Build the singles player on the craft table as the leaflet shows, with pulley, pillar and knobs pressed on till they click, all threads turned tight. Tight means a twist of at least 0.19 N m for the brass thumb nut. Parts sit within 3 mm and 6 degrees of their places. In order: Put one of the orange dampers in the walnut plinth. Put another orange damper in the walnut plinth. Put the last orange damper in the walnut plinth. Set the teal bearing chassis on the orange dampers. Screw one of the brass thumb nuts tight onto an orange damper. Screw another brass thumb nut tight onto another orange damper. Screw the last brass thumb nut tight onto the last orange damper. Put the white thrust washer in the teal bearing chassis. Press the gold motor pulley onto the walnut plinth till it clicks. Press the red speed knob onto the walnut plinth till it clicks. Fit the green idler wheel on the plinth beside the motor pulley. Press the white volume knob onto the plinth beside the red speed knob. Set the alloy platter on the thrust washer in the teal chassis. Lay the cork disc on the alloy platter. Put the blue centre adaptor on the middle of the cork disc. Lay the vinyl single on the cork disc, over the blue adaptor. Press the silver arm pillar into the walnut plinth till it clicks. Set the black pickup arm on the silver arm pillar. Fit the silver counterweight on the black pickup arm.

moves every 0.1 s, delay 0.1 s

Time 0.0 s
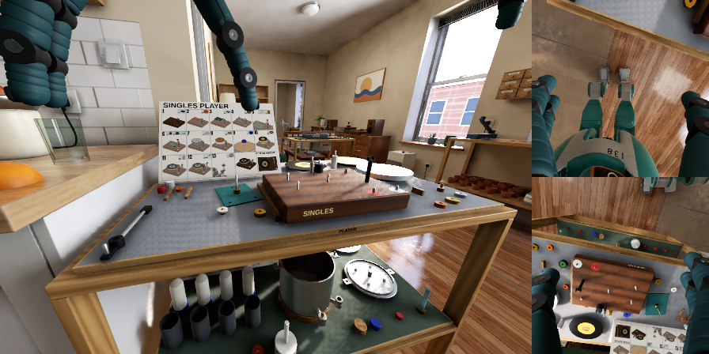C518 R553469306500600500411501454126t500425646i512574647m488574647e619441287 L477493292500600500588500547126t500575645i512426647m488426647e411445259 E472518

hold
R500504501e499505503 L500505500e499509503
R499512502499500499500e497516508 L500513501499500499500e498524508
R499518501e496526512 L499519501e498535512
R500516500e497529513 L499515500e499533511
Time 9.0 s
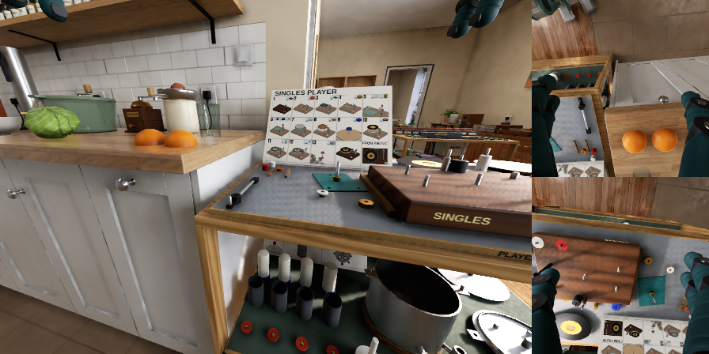C519 R568475302500600500401500511126t500425646i512574647m488574647e624439259 L436476302500600500408500538126t500575645i512426647m488426647e375436262 E500519

B503493496
B506488492
B508483489
B510478486
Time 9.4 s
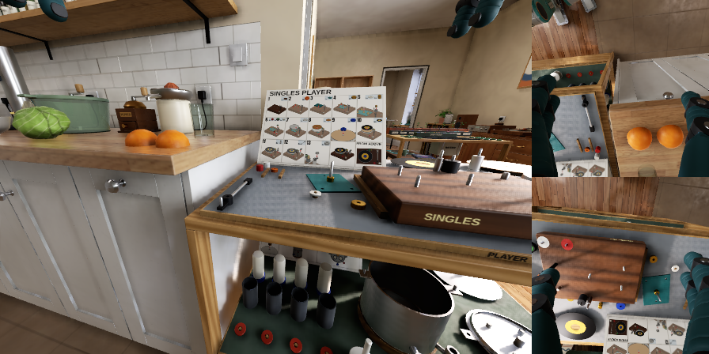C519 R568475302500600500401500511126t500425646i512574647m488574647e623439259 L436476302500600500408500539126t500575645i512426647m488426647e374436262 E500519

L501500500 B511474484
B512471482
B514468480
B515466479
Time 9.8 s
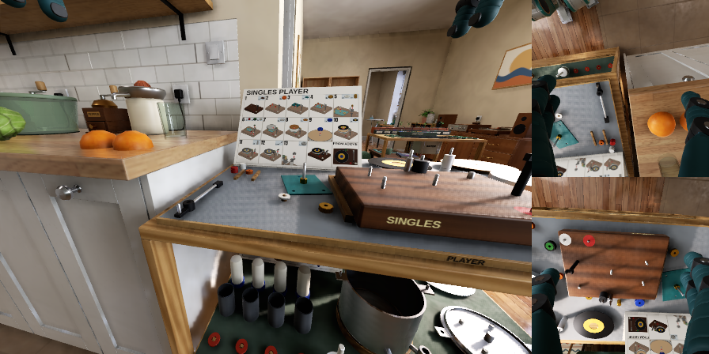C519 R568475302500600500401500511126t500425646i512574647m488574647e622439259 L436476302500600500408500539126t500575645i512426647m488426647e373436261 E500519

B516464477
B516462476
B516462476
B516463477
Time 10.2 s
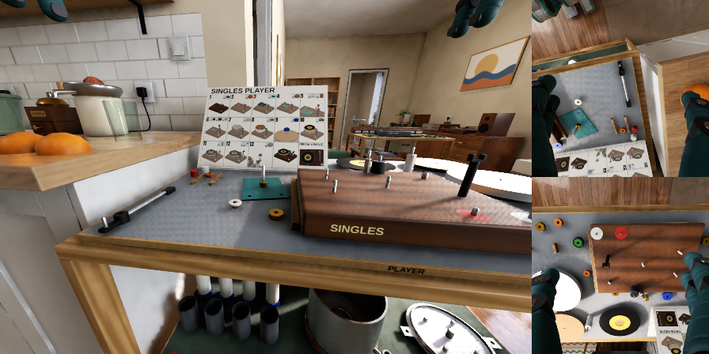C519 R568475302500600500401500511126t500425646i512574647m488574647e622439259 L436476302500600500408500539126t500575645i512426647m488426647e373436260 E500519

B516464478
B515466478
B514468480
B512471482
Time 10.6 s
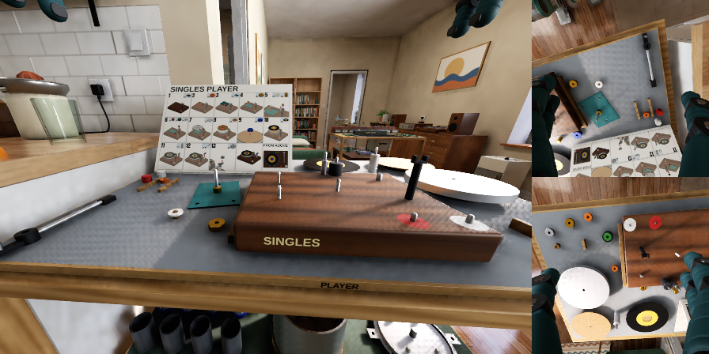C519 R568476302500600500401500511126t500425646i512574647m488574647e624439259 L436476302500600500408500539126t500575645i512426647m488426647e375436262 E500519

B511475484
B509480487
B507484490
B505488493
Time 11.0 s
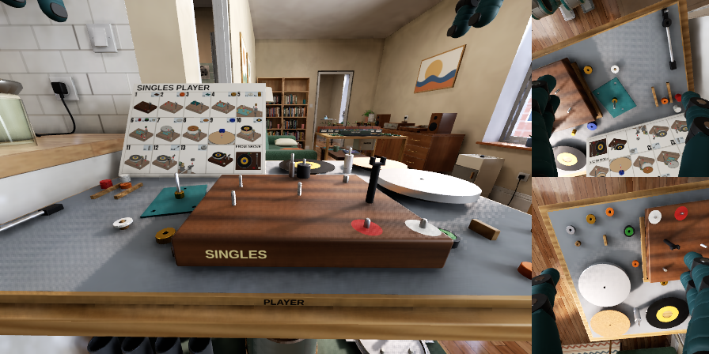C519 R568476302499600500401499511126t500425646i512574647m488574647e623439259 L436476302500600500408500538126t500575645i512426647m488426647e374436262 E500519

B503493495
hold
hold
hold
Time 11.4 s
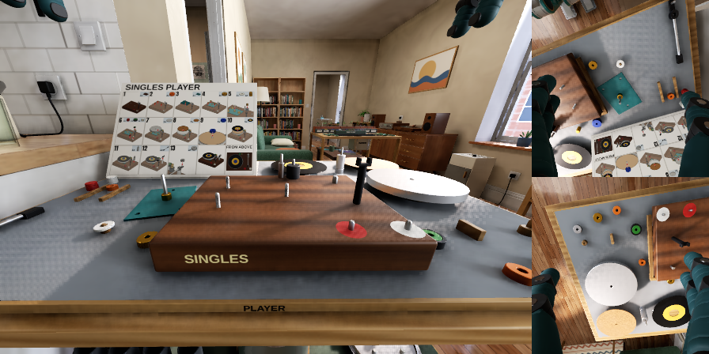C519 R568476302500600500401500511126t500425646i512574647m488574647e624439259 L436476302500600500408500539126t500575645i512426647m488426647e375436262 E500519

hold
hold
hold
hold
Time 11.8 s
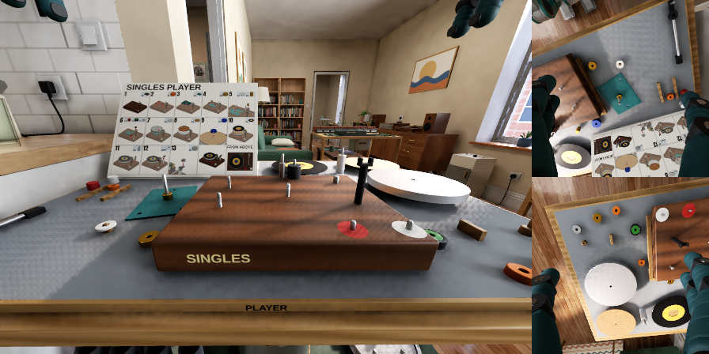C519 R568475302500600500401500511126t500425646i512574647m488574647e624439259 L436476302500600500408500539126t500575645i512426647m488426647e375436262 E500519

R500502498t500502500i500498500m500498500
R501507496t500511500i500489500m500489500
R501522492500499500500t500512500i500488500m500488500
R501536489500498501500t500510499i500489499m500489499
R501544488500497501500t500507499i500490499m500490499
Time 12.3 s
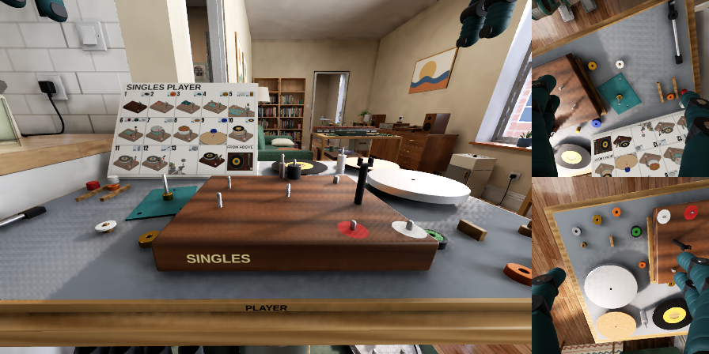C519 R568480300500600500401500510113t500434646i512564647m488564647e625440257 L436476302500600500408500539126t500575645i512426647m488426647e375436262 E500519

R502546488500497501500t500506500i500489500m500489500
R501547488500497501500t500506500i500488500m500488500
R501547488500497501500t500506500i500487500m500487500
R501547488500497501500t500507500i500488500m500488500
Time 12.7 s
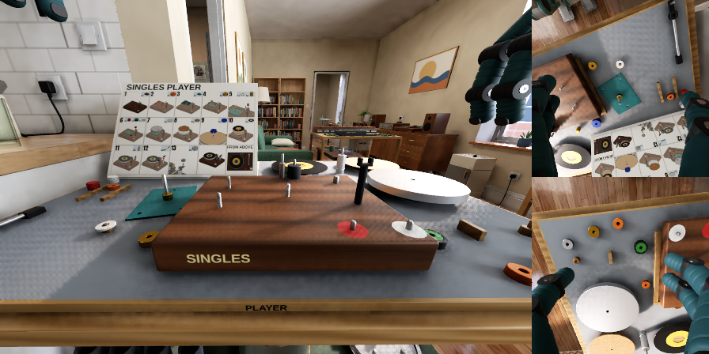C519 R569500295499600500400499506092t500442646i512551647m488551647e629445251 L436476302500600500408500539126t500575645i512426647m488426647e375436262 E500519

R501544488500498501500t500508500i500488500m500488500
R501540489500498501500t500509500i500488500m500488500
R501534491500498501500t500509500i500488500m500488500
R500526493t500509500i500488500m500488500
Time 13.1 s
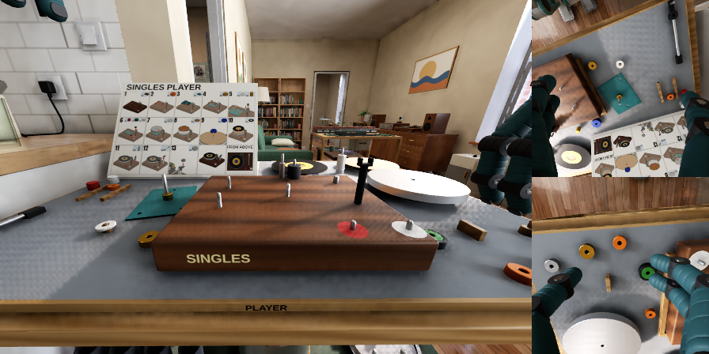C519 R569519290498600500400498502068t500451646i512537647m488537647e631449249 L436476302500600500408500539126t500575645i512426647m488426647e375436262 E500519

R500519495500499501500t500509500i500488500m500488500
R500510498t500512500i500495500m500495500
Rt500512500i500495500m500495500
Rt500512500
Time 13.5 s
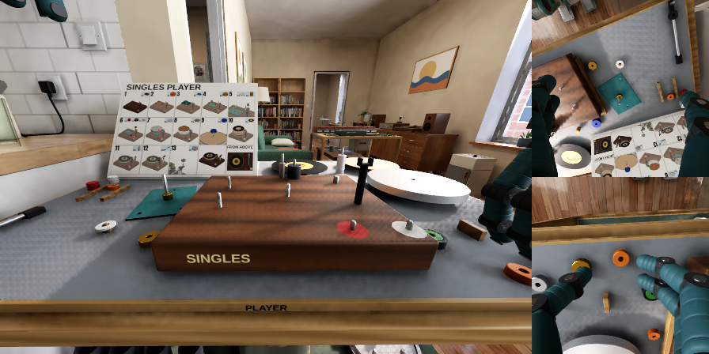C519 R570528288497600500400497500044t500463646i512524647m488524647e632451249 L436476302500600500408500539126t500575645i512426647m488426647e375436262 E500519

Rt500502500i500499500m500499500
Rt500512496i500489497m500489497
R500502500t500501500i500499500m500499500
R501510499t500504500e499500502
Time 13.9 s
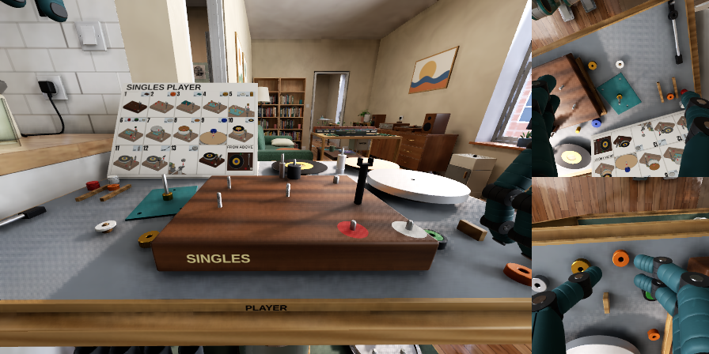C519 R570528288497600500400497500025t500476644i512518646m488518646e632451249 L436476302500600500408500539126t500575645i512426647m488426647e375436262 E500519

R501516499t500506499i500497499m500497499
R501516500t500499501i500502501m500502501
R500514500t500500501
R500511501i500504501m500504501
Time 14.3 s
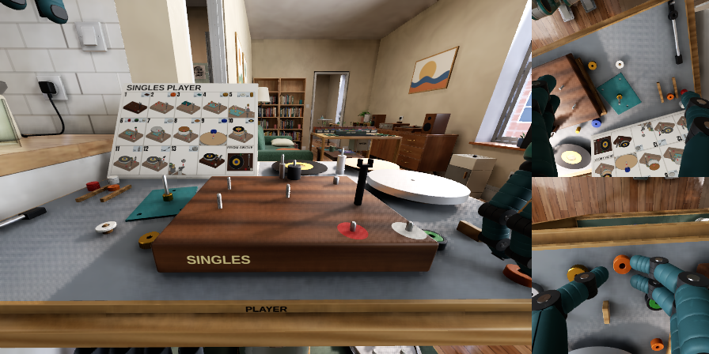C519 R570534288497600500400497500021t500479644i512518646m488518646e632453250 L436476302500600500408500539126t500575645i512426647m488426647e375436262 E500519

R500508500
R500504500
hold
hold
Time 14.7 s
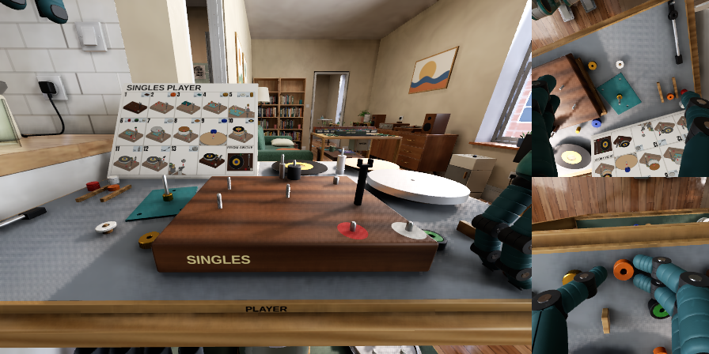C519 R570537288498600500400498500027t500477645i512521647m488521647e632454251 L436476302500600500408500539126t500575645i512426647m488426647e375436262 E500519

R500501500500501500500t500505500i500495500m500495500
R500500500
Rt500505500i500495500m500495500
R499500500500499501500t500505500i500495500m500495500
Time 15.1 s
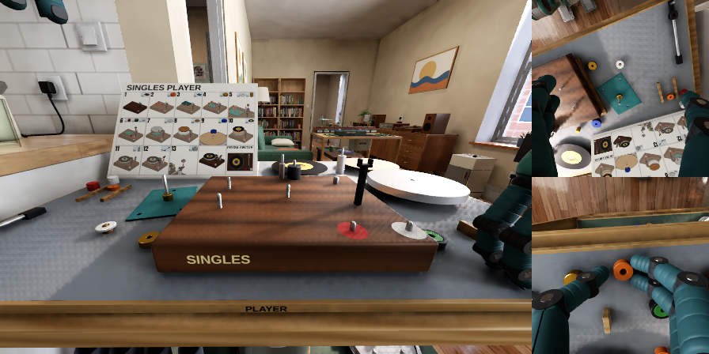C519 R570536288498600500400498501020t500480646i512518647m488518647e631454251 L436476302500600500408500539126t500575645i512426647m488426647e375436262 E500519

Rt500505500i500495500m500495500
Rt500505500i500495500m500495500
Rt500501500i500494500m500499500
Rt500503498i500498499m500498499
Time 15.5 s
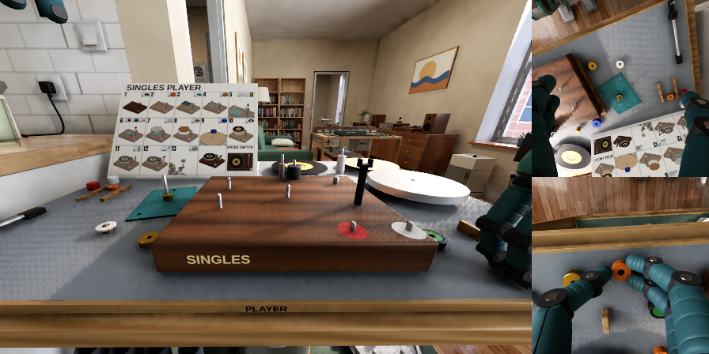C519 R570536288498600500400498500014t500483646i512514647m488514647e632454251 L436476302500600500408500539126t500575645i512426647m488426647e375436262 E500519

R500499500t500507497i500497498m500496498 L500500501t500496500i500504500m500504500
R499489500t500510496i500496497m500494497 L497500504500502500500t500488500i500512500m500512500
R497476501i500495498 L495501508500507500500t500488500i500512500m500512500
R488467503500499500500t500507497 L494506511500517500500t500490500i500511500m500511500
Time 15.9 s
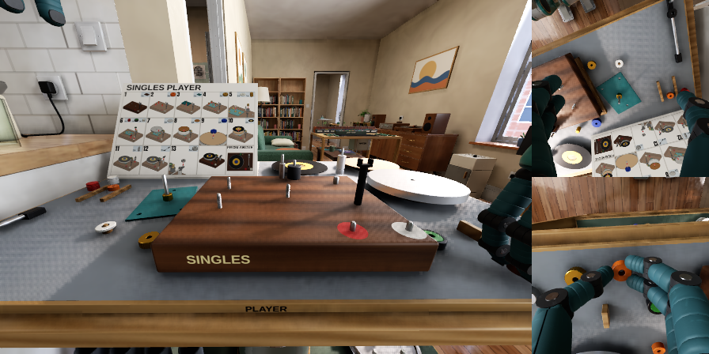C519 R569531288497600501400497501011t500485645i512513646m488514646e631452250 L434476304500600500410500543111t500565646i512436647m488436647e375437263 E500519

R476464505500497499500t500507498m500493498 L493511512500526500500t500493500i500511500m500511500
R464470509500495499500e482500537 L493513512500531500500t500494500i500511500m500511500
R455480512499494499500e473504550 L493513512500532500500t500495500i500511500m500511500
R450488513499493499500e465506555 L493513512500532500500t500494500i500511500m500511500
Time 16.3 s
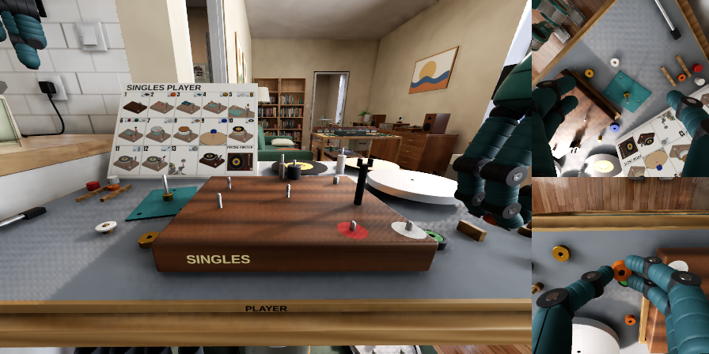C519 R557519291498600501400498496011t500485645i512513646m488514647e628451258 L432480308500600500431500572093t500558646i512447647m488447647e375439264 E500519

R448493513500493499500 L493513512501532500500t500493500i500511500m500511500
R449495513500493500500 L494513512501532499500t500492500i500511500m500511500
R448496513500493500500 L494514511500532500500t500491500i500512500m500512500
R448496514501493500500 L493514511500532500500t500491500i500512500m500512500
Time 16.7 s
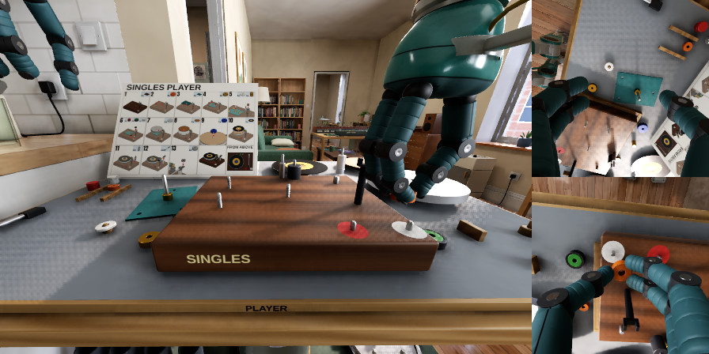C519 R535516297499600499401499485011t500485645i512513646m488514647e611454281 L429486313500600500472500596072t500550646i512460647m488460647e374442265 E500519

R448497513501493500500 L493514512500532500500t500491500i500512500m500512500
R448496513500493500500 L493513512501532500500t500491500i500513500m500513500e500505502
R447496513500493500500 L494513511501533500500t500489500i500506500m500506500e501502502
R448496513501493500500 L494513511500532500500t500488500i500506500m500506500
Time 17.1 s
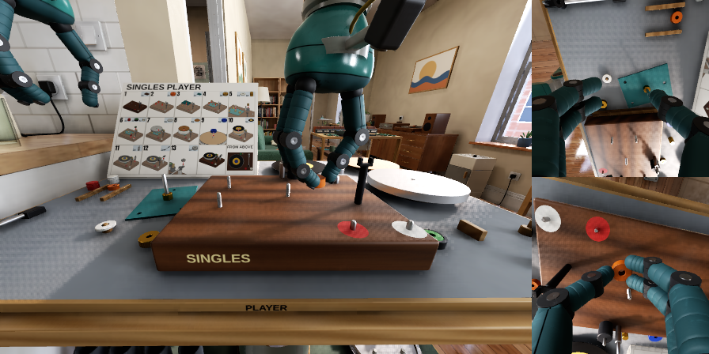C519 R512514303499600499403499475011t500485645i512513646m488514647e589456296 L426492318500600500519500598047t500539646i512475647m488475647e374445266 E500519

R449496513501493500500 L494513511500532500500t500487500
R453497512500494500500 L493514511500532500500t500495499i500505499m500505499
R459497510500495500500 L493513512501532499500t500482494i500515495m500515495
R469497508501496500500 L494513512501532499500t500494498i500504499m500504499
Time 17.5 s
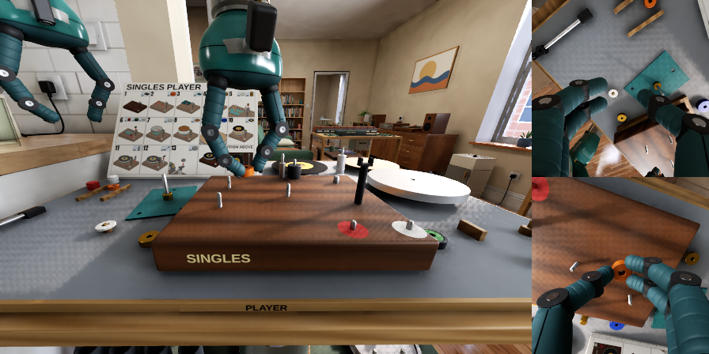C519 R491513309500600499406500466011t500485645i512513646m488514647e567456302 L423498323500600500562500578030t500527646i512480647m488480647e375448267 E500519

R478498505501497501500 L494513512500532500500t500483495i500510497m500510497
R488499503 L494514511500532500500t500505502i500492502m500492502
L494514511500532500500t500506503
L493513512501532500500
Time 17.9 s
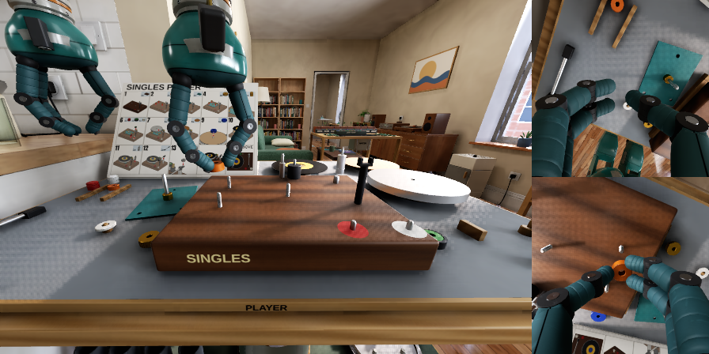C519 R483512311500600500407500462011t500485645i512513646m488514647e556456302 L420504329500600500593500535020t500519644i512482646m488482646e375452270 E500519

L494513512501533500500e502504504
L493513511501532500500
L493513511500532500500
L494514511500532500500
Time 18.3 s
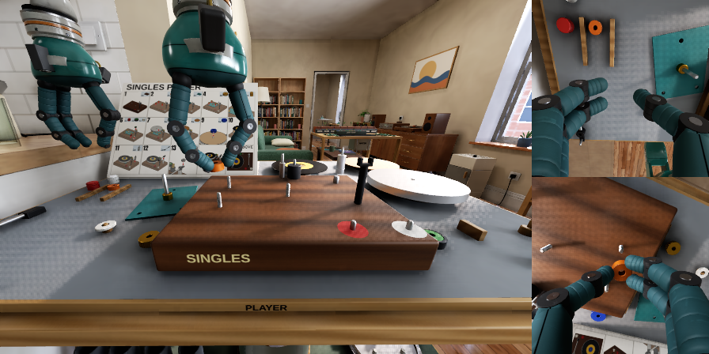C519 R483512311500600500407500463011t500485645i512513646m488514647e556456302 L417509333500600500600500494027t500523646i512479646m488479646e376454271 E500519

L494514512501532500500
L493513512501532500500
L493513512500532500500
L494513512500532500500
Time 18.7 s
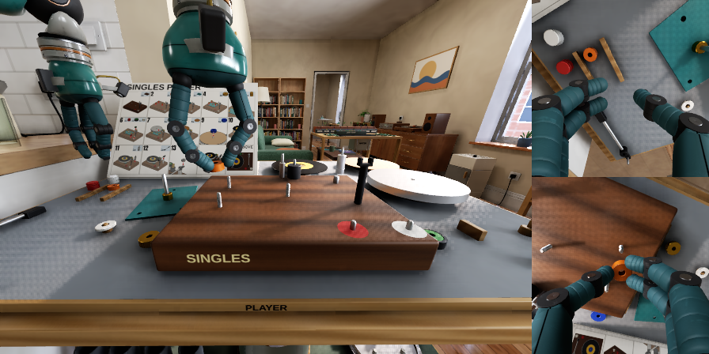C519 R483512311500600500407500463011t500485645i512513646m488514647e557456302 L414516339500600500583500444027t500523646i512479646m488479646e378458274 E500519

L494514511501532500500
L494513511501532500500
L493513511501532500500e505505507
L493514512500532500500e505503505
